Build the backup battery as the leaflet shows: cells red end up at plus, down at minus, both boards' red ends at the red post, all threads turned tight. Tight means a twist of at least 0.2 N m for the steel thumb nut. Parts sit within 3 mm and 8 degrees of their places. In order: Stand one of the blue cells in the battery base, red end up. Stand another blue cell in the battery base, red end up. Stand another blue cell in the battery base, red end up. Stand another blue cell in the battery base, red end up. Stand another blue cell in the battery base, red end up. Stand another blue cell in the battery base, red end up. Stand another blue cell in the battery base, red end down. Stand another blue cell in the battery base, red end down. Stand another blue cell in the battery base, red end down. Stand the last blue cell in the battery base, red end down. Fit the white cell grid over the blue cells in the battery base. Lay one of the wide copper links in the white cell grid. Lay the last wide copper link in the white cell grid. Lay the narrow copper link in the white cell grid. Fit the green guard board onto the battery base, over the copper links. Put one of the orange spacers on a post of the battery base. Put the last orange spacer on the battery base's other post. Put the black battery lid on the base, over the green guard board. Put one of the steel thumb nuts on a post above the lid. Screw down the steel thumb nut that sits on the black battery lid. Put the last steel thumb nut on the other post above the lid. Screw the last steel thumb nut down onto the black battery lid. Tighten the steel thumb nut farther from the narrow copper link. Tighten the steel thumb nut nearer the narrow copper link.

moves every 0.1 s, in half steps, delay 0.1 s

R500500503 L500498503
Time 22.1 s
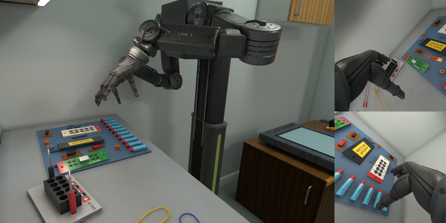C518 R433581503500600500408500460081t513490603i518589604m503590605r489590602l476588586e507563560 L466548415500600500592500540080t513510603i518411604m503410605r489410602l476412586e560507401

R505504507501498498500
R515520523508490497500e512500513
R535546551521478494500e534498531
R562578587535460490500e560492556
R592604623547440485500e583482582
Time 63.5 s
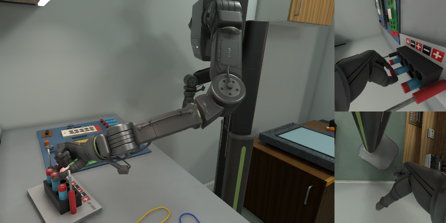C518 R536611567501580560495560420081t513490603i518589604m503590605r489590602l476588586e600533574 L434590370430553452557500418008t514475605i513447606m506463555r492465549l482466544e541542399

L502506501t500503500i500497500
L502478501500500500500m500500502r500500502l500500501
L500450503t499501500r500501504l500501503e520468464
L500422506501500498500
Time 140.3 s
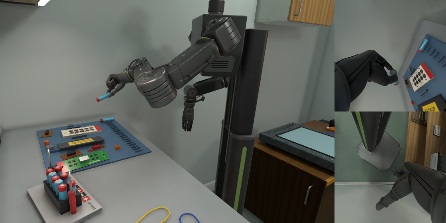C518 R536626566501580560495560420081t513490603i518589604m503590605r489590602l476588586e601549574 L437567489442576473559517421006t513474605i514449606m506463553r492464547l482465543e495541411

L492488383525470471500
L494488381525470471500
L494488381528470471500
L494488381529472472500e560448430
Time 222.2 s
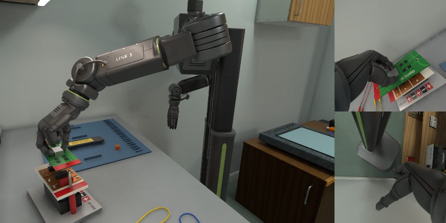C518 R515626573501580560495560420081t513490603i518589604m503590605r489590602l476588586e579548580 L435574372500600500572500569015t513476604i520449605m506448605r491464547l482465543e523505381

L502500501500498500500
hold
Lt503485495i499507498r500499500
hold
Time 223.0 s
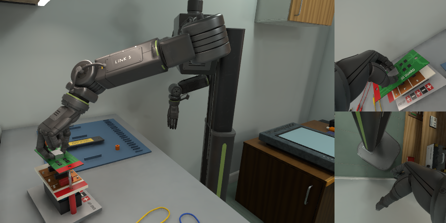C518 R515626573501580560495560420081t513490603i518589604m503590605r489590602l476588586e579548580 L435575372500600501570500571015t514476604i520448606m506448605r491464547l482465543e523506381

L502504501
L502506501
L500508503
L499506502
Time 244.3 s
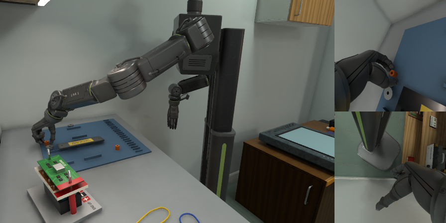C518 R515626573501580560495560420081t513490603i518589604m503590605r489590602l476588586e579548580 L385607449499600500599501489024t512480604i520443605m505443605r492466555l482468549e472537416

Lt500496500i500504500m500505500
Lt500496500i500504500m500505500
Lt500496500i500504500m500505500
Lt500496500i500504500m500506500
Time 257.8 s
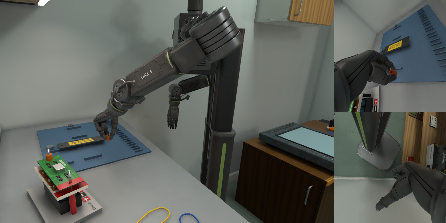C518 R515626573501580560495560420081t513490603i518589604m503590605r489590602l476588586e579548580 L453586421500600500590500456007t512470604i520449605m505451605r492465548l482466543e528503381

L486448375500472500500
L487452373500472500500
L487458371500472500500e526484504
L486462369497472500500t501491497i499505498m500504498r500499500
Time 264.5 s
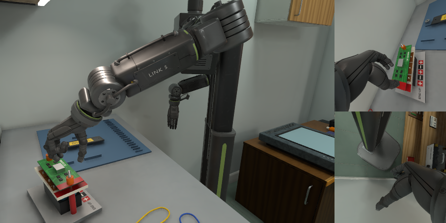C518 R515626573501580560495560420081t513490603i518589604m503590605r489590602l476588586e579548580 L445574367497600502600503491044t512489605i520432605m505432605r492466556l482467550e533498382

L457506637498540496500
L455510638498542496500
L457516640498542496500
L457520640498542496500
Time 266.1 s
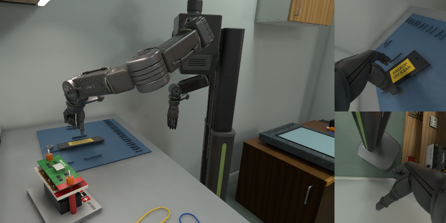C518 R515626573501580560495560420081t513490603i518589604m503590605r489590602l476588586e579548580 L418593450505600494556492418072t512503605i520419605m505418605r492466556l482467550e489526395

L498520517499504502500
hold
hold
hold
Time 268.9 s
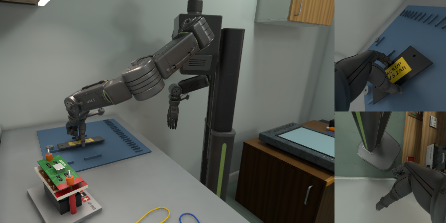C518 R515626573501580560495560420081t513490603i518589604m503590605r489590602l476588586e579548580 L417606453504600493554493416067t512501604i520422605m505420605r492466556l482467550e485533401

Lm500505500
Lm500506500
Lm500502500
Lt500494501i500503500m500502500r500500499
Lt500489501i500506500m500505500r500500498l500500498
Lt501487501m500506500
Li500506500m500507500r500500497
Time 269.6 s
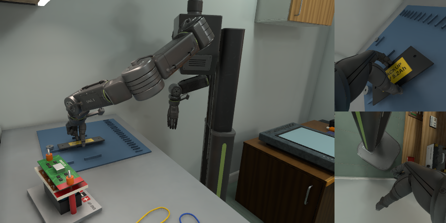C518 R515626573501580560495560420081t513490603i518589604m503590605r489590602l476588586e579548580 L417606453504600493554492416066t512502604i520424605m505422605r492466554l482467549e485533401

Ll501500498
Lt500488501i499507500r500500498
Lr500500498l501500498
hold
Lr500500498l500500498
hold
Lr500500498l500500498
L503498500
L501482498
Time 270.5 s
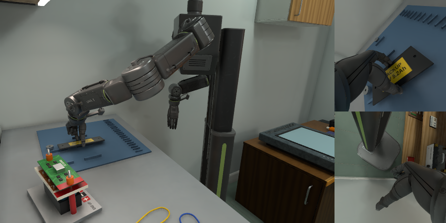C518 R515626573501580560495560420081t513490603i518589604m503590605r489590602l476588586e579548580 L417606453504600493554492416066t512502604i520424605m505422605r492467549l482467544e485533401

L502456494500498500500r500499499l500499499
L504432483502488501500
L511420462502476501500
L515424442503464503500
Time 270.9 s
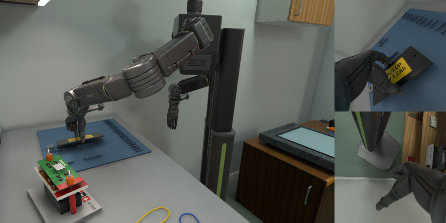C518 R515626573501580560495560420081t513490603i518589604m503590605r489590602l476588586e579548580 L418600451504600493557492418066t512502604i520424605m505422605r492466548l482466543e486531399

L519436429503456503500r500499499l500499500
L520450425503452503500
L520456425503450503500
L518460423503450503500
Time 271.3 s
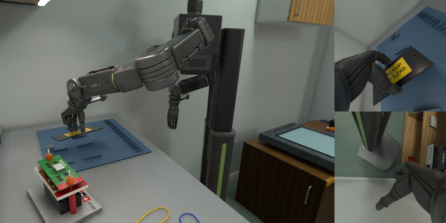C518 R515626573501580560495560420081t513490603i518589604m503590605r489590602l476588586e579548580 L420590440504600496575494434066t512502604i520424605m505422605r492465547l482465543e495524391

L519460422505450504500
L519460422503450505500
L519460422502450504500
L519462422502450504500
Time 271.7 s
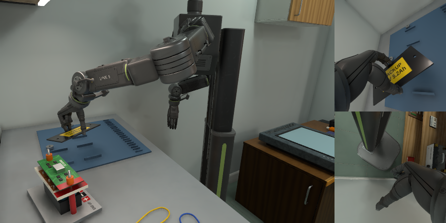C518 R515626573501580560495560420081t513490603i518589604m503590605r489590602l476588586e579548580 L423584427502600499590498457066t512502604i520424605m505422605r492465547l482465543e505518386

L520462425502450504500
L520466425500450506500
L520470425499450504500
L518474423499450504500
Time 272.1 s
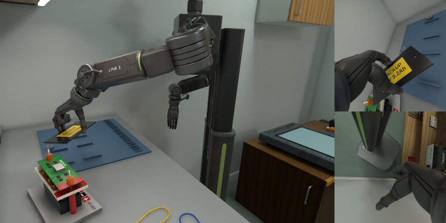C518 R515626573501580560495560420081t513490603i518589604m503590605r489590602l476588586e579548580 L426578415500600500599500484066t512502604i520424605m505422605r492465547l482465543e514512383

L518476423499450504500
L518480423499450504500
L520484425499450504500
L521488423499448504500
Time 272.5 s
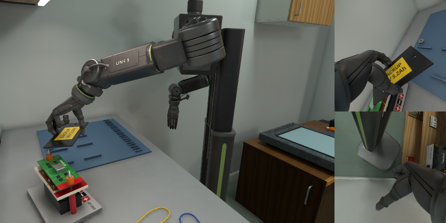C518 R515626573501580560495560420081t513490603i518589604m503590605r489590602l476588586e579548580 L429575404498600500600502508066t512502604i520424605m505422605r492465547l482465543e520508382

L520490425498448506500
L518494423498450506500
L518496423496450505500
L518498423496450505500
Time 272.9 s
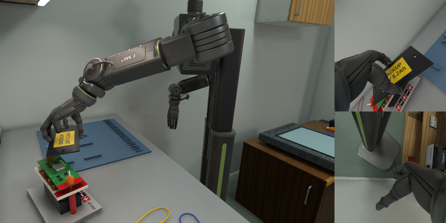C518 R515626573501580560495560420081t513490603i518589604m503590605r489590602l476588586e579548580 L432573391495600498593505536066t512502604i520424605m505422605r492465547l482465543e524505381

L520500425496450505500
L517504431496454505500
L515512442496460502500
L511514457496470502500
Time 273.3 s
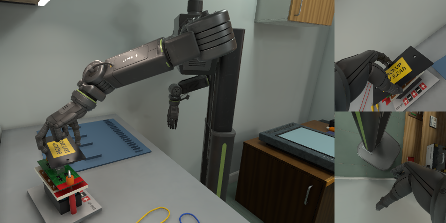C518 R515626573501580560495560420081t513490603i518589604m503590605r489590602l476588586e579548580 L435574377493600495578508562066t512502604i520424605m505422605r492465547l482465543e526504381

hold
hold
L501500498500498500500
hold
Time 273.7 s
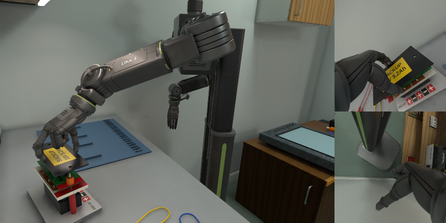C518 R515626573501580560495560420081t513490603i518589604m503590605r489590602l476588586e579548580 L436576373493600493571509570066t512502604i520424605m505422605r492465547l482465543e525505381

L500498503
hold
L496500502496500499500
L494502500493498499500
hold
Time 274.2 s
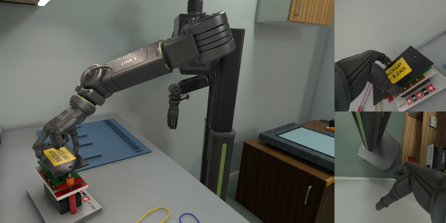C518 R515626573501580560495560420081t513490603i518589604m503590605r489590602l476588586e579548580 L436576373494600493571509570066t512502604i520424605m505422605r492465547l482465543e525505381

L497502500
hold
hold
hold
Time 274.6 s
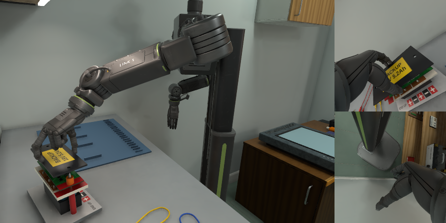C518 R515626573501580560495560420081t513490603i518589604m503590605r489590602l476588586e579548580 L435576372494599490570511570066t512502604i520424605m505422605r492465547l482465543e524506381

hold
L502500501
L502504501
L502508501
L499508502
L499506502
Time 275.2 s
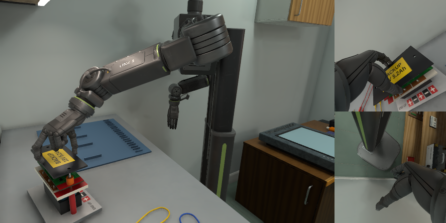C518 R515626573501580560495560420081t513490603i518589604m503590605r489590602l476588586e579548580 L435577372494599490570511570066t512502604i520424605m505422605r492465547l482465543e523506381

hold
L503502503
L503502503
L502504501
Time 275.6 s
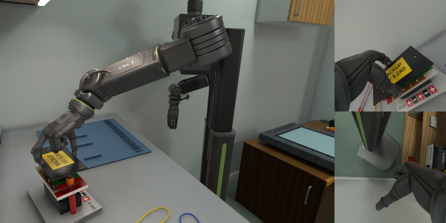C518 R515626573501580560495560420081t513490603i518589604m503590605r489590602l476588586e579548580 L435578372494599490570511570066t512502604i520424605m505422605r492465547l482465543e523507381

L500504503
hold
L500500503
hold
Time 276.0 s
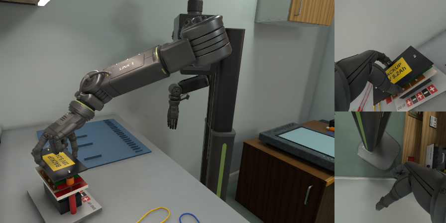C518 R515626573501580560495560420081t513490603i518589604m503590605r489590602l476588586e579548580 L435579372494599490570511570066t512502604i520424605m505422605r492465547l482465543e523507381

hold
L500506503
L500512503
L500514503
hold
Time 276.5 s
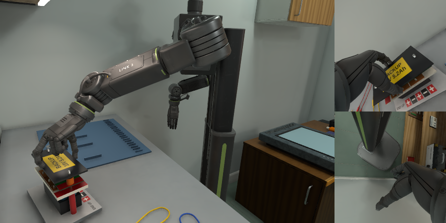C518 R515626573501580560495560420081t513490603i518589604m503590605r489590602l476588586e579548580 L435580372494599490570511570066t512502604i520424605m505422605r492465547l482465543e523507381

hold
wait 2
Lt500494501i500503501m500503500
L502500501t501500500i500499500m500501500
Lt500501500m500499500
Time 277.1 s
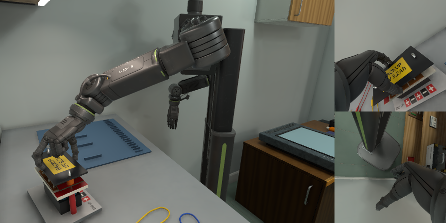C518 R515626573501580560495560420081t513490603i518589604m503590605r489590602l476588586e579548580 L435581372494599490570511570066t512502604i520424605m505422605r492465547l482465543e522508382

Lt500502500i500498500m500498500
Lt500502500i500497500m500497500
L499496502t500503500i500497500m500496500
L500482503t500503500i500492500m500495500r500501503l500502502
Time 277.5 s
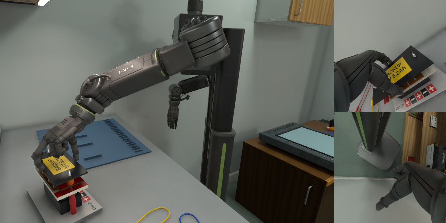C518 R515626573501580560495560420081t513490603i518589604m503590605r489590602l476588586e579548580 L435581372494599490570511570071t512505604i520422605m505420605r492465547l482465543e522508382

L500464503t500501500i500494500l500501502
L500452503r500502504l500502505
L500452503r500501505l500500503
L500466503l500500502
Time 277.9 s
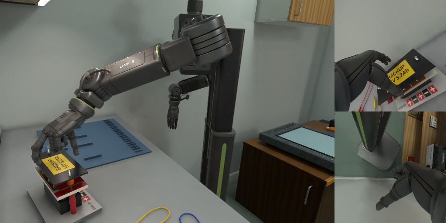C518 R515626573501580560495560420081t513490603i518589604m503590605r489590602l476588586e579548580 L435576372494599490570511570078t512506604i520415605m505415605r492466551l482467546e523506381

Ll500500501
L500492503r500499502l501501503
hold
hold
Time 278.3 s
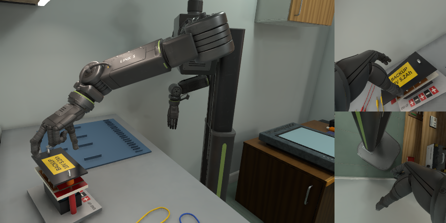C518 R515626573501580560495560420081t513490603i518589604m503590605r489590602l476588586e579548580 L435573372494599490570511570078t512506604i520415605m505415605r492466555l482467549e524505381

hold
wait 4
L491500526501506498500t500494500i500506500m500506500
L481500553501510498500t500488500i500512500m500511500
L468498586501518498500t500488500i500512500m500512500
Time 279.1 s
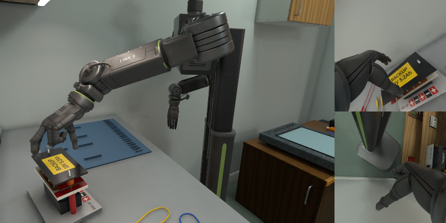C518 R515626573501580560495560420081t513490603i518589604m503590605r489590602l476588586e579548580 L435573373494599491571511570076t512505605i520417605m505416605r492466556l482467550e524505381

L460498608501522498500t500489500i500512500m500512500
L455500627501526498500t500489500i500511500m500512500e449530507
L452502633503528497500t500495500i500503500m500502500l500500499
L452506636504528498500t500499500i500501500m500501500l500500499
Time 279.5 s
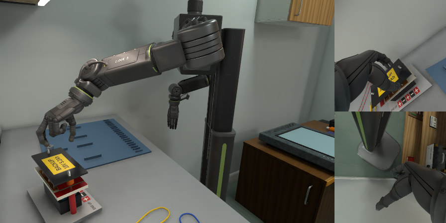C518 R515626573501580560495560420081t513490603i518589604m503590605r489590602l476588586e579548580 L429573388494600492578509562046t512490605i520432605m505432605r492466556l482467550e519509382

L452508636504528498500t500501500i500501500m500501500l500499500
L452512636504528498500t500496500i500504500m500504500r500500499l500499500
L451514634503528497500t500499500i500502500m500502500r499500500l500500501
L452520633503528497500t500498500i500501500m500501500
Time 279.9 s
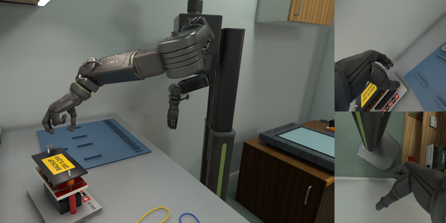C518 R515626573501580560495560420081t513490603i518589604m503590605r489590602l476588586e579548580 L421575409495600495587507549041t512488605i520435605m505434605r492466555l482467550e508516385

L452522633503528497500t501493499i500504499m500504499r500500499l500500499e417544545
L454524634501528498500t500498500i500501500m500501500r500501500l500500499e417542550
L452526633501528498500t500493499i500503499m500503499r500500499e417540558
L454528634501528498500t500502500i500498500m500499500r500500501l500500501e420538563
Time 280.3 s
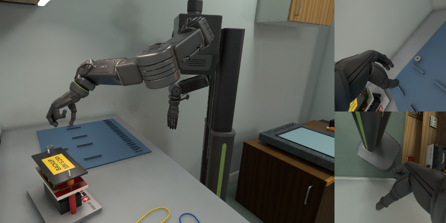C518 R515626573501580560495560420081t513490603i518589604m503590605r489590602l476588586e579548580 L413578430496600497593505535032t513483604i520438605m505437605r492466555l482467549e494523391

L455528633503526497500
L455528633503526497500m500499501
L455528633503526497500
L453530631501528498500
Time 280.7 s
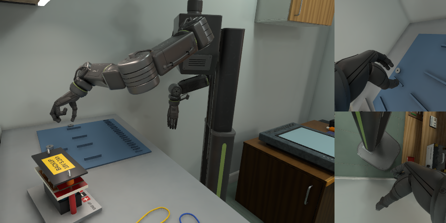C518 R515626573501580560495560420081t513490603i518589604m503590605r489590602l476588586e579548580 L405583452498600498598503521035t513484604i520437605m505437605r492466556l482467550e481530402

L453530631501528498500
L453528631501528498500e438518594
L455528630503526500500
L456532628501526498500
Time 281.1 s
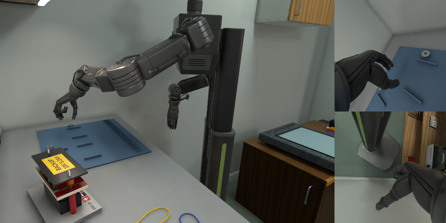C518 R515626573501580560495560420081t513490603i518589604m503590605r489590602l476588586e579548580 L397588473499600499600501506035t513485604i520436605m505437605r492466556l482467550e470535417

L458536620501524498500
L468542596501520498500
L478544566502514501500
L490536536502508501500
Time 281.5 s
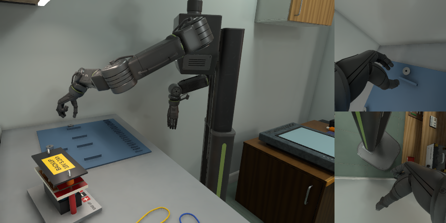C518 R515626573501580560495560420081t513490603i518589604m503590605r489590602l476588586e579548580 L391593490501600499600499494035t513485604i520436605m505437605r492466556l482467550e462537434

hold
hold
hold
hold
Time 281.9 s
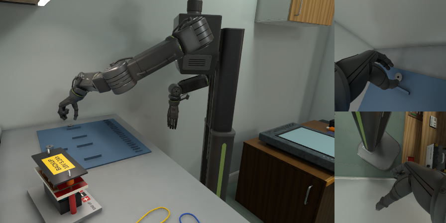C518 R515626573501580560495560420081t513490603i518589604m503590605r489590602l476588586e579548580 L389599497501600500599499489035t513485604i520436605m505437605r492466556l482467550e461539439

hold
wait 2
L504498495
hold
hold
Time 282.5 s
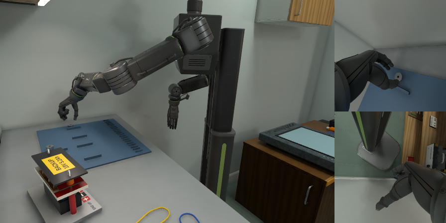C518 R515626573501580560495560420081t513490603i518589604m503590605r489590602l476588586e579548580 L389599497501600500599499489035t513485604i520436605m505437605r492466556l482467550e462539439

L501500498
L501500498
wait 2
L501516498
L501532498
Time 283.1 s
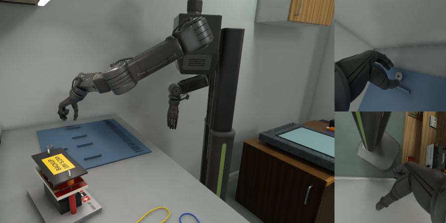C518 R515626573501580560495560420081t513490603i518589604m503590605r489590602l476588586e579548580 L389599496501600500599499489035t513485604i520436605m505437605r492466556l482467550e462539439

L501546498
L503544500e503512515
L503532500
hold
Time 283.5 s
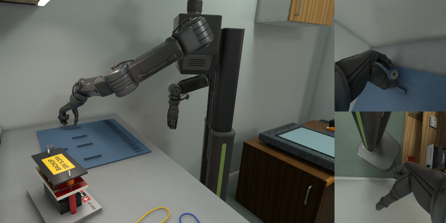C518 R515626573501580560495560420081t513490603i518589604m503590605r489590602l476588586e579548580 L389606496501600500599499489035t513485604i520436605m505437605r492466556l482467550e463541441

hold
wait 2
L501500498t500495500i500504500m500505499
L501502498
Li500504500m500505500
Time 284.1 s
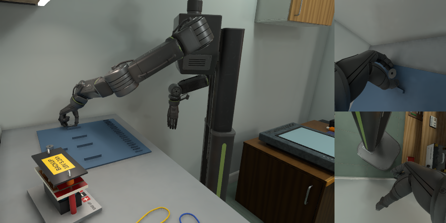C518 R515626573501580560495560420081t513490603i518589604m503590605r489590602l476588586e579548580 L389607496501600500599499489034t513484604i520437605m505437605r492466556l482467550e463542441

Lt500496500i500504500m500504500
Lt500497500m500504500
Lt500497500i500504500m500505500
Lt500496500i500504500m500504500
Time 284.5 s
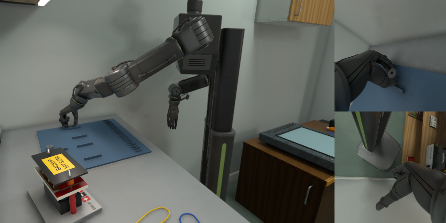C518 R515626573501580560495560420081t513490603i518589604m503590605r489590602l476588586e579548580 L389607496501600500599499489023t513479604i520442605m505444605r492466556l482467550e463542441

Lt500501500m500499500
Lt499500500i500499500m500501500
Lt500493498i500502499m500504498r500500499l500500499
Lt501485496i499505499m500507498r500500497l500500498
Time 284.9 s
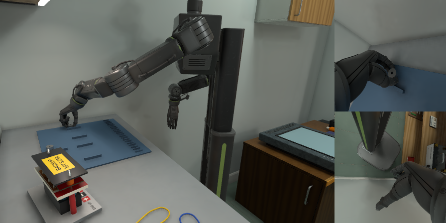C518 R515626573501580560495560420081t513490603i518589604m503590605r489590602l476588586e579548580 L389607496501600500599499489022t513479605i520444605m505445605r492466556l482467550e463542441

L503494500t501487497l501500498
L505470494i499506499m500506498l501500498
L507444482t501489497m500507497r500500498l501499498
L514426456t501488497i499507498r500500498
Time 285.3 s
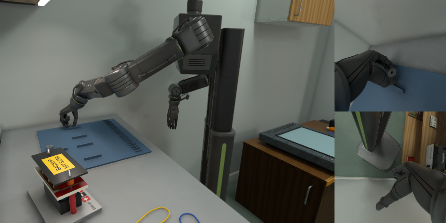C518 R515626573501580560495560420081t513490603i518589604m503590605r489590602l476588586e579548580 L389607496501600500599499489018t513476604i520444605m505446605r492466553l482467548e463541441

L523424427500498500500t501487496m499507497r500500498l500500498
L531434400t501485495i499508497m499508497r500500498l500500498
L536444381500496500500t501483495r500500498e539464386
L541454372m500508497r500500498l500500498
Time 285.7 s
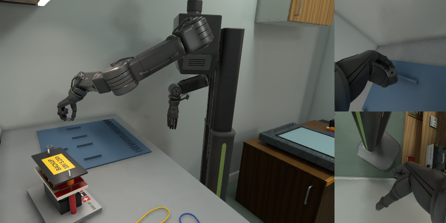C518 R515626573501580560495560420081t513490603i518589604m503590605r489590602l476588586e579548580 L391595487500600500599500490017t513476604i520445605m505447605r492466551l482466546e465537428

L542458368498496499500t501484495i499508498r500499498
L542458368500496497500l500500498
L541458366
L541458366501496498500
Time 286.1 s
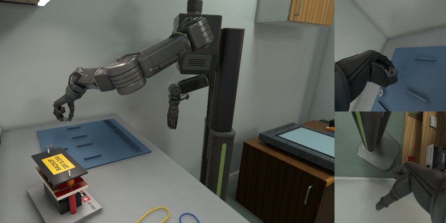C518 R515626573501580560495560420081t513490603i518589604m503590605r489590602l476588586e579548580 L398588466500600500600500492017t513476604i520445605m505447605r492466548l482466544e473532411

L542458368500496500500r500499499l500499499e578450414
L542458368
L542460368500496500500
L541462366
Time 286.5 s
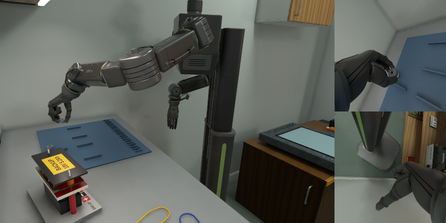C518 R515626573501580560495560420081t513490603i518589604m503590605r489590602l476588586e579548580 L404582445500600500600500494017t513476604i520445605m505447605r492465548l482465543e486525397

L541464366498496499500
L541468366498496499500
L542474368
L542480365500496500500
